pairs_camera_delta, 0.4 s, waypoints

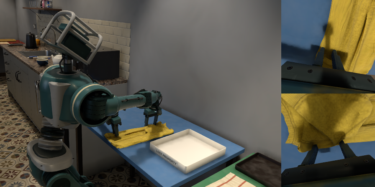R 65 203 1626, -13 91 40, -80 14 -58, 64. L -150 237 1483, 8 91 42, 51 32 -80, 23. Base. Camera 1507, 5 -95 -31

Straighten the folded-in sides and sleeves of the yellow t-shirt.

R: position x=+1 y=+4 z=+1 rotation rx=-0.1 ry=+0.0 rz=+0.0 grip=-1 | L: position x=-19 y=+6 z=-10 rotation rx=-0.2 ry=+0.0 rz=+0.7 grip=+1 | base forward=+0 left=+0 turn_left=+0.0
